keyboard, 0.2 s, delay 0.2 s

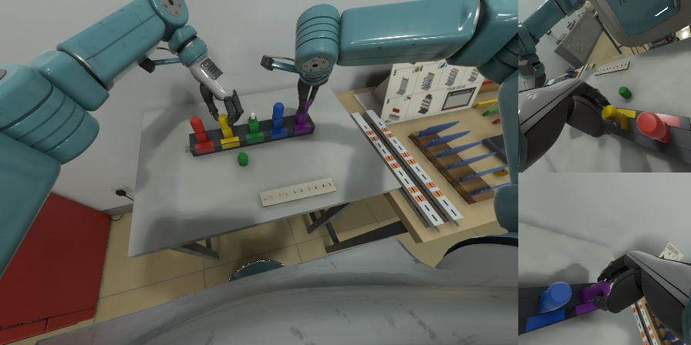R 128 330 412, 0 100 -1, 48 0 88, 26, tips 11 26 124, 24 66 125, 6 67 125. L -92 329 358, 1 100 0, -88 0 48, 24, tips 22 -27 125, 23 -70 126, 5 -63 124. Base. Camera 423, 0 87 50, 100 0 0

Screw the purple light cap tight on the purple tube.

R> a1 r18 q5 z20 thumb 1 -4 0 index 0 4 0 middle 0 4 0 L> a1 r19 s1 q4 z21 thumb -4 5 0 index 0 -3 0 middle 1 -7 1
